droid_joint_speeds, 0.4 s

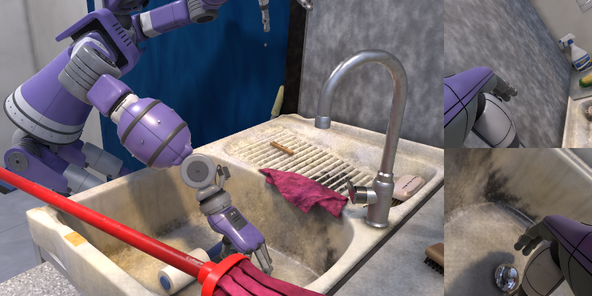R joints -20 101 16 71 80 -21 46, 481 -655 674, 0 0 -100, 79 -62 1, 72, tips 15 3 125, 24 90 126, 6 90 126, -10 40 66. L joints 144 -12 -66 68 39 -85 60, 606 -214 1115, 46 -11 -88, -86 21 -47, 96, tips 15 12 123, 21 -106 124, 4 -106 125, -13 -107 122. Torso joints 247. Camera 420 -1316 1229, 2 92 -40, 100 -2 1

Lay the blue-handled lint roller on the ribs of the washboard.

[0.88, -0.92, 0.61, 0.48, -0.72, -1.30, -0.48, 0.25, 0.000, 0.000, 0.000, 0.000, 0.000, 0.000, 0.000, 0.000, 0.000, 0.000, 0.000, 0.000, -0.01, 0.00, 0.00, 0.00, 0.00, 0.00, 0.00, 0.00, 0.000, 0.000, 0.000, 0.000, 0.000, 0.000, 0.000, 0.000, 0.000, 0.000, 0.000, 0.000, 0.001]
